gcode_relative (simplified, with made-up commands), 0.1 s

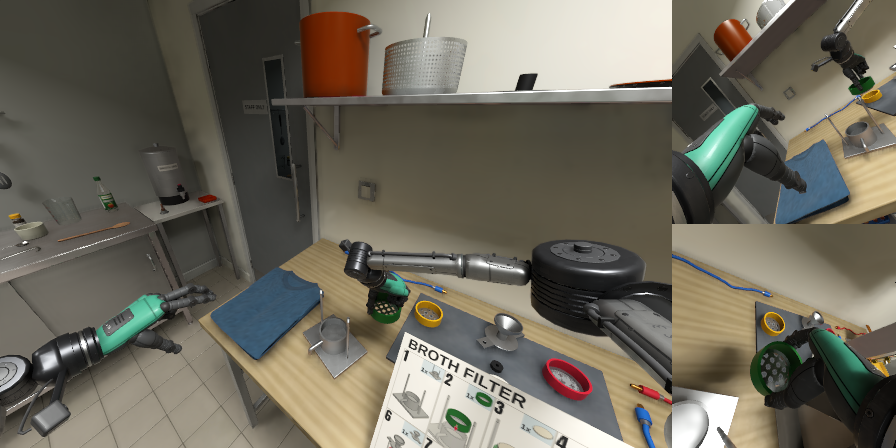R 523 -202 195, 0 0 -100, 30 -96 0, 82, tips 15 0 124, 24 98 125, 6 97 125, -10 42 56, -22 42 51. L 449 249 285, 48 -48 -74, -52 52 -67, 96, tips 15 12 123, 24 -105 124, 6 -106 125, -10 -40 66, -21 -39 60. Base. Camera 92 -11 683, 88 -11 -46, -12 -99 0

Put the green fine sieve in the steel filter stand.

T1 G91 G1 X3.9 Y17.8 Z10.5 A-0.1 B0.0 C4.1 S67.7
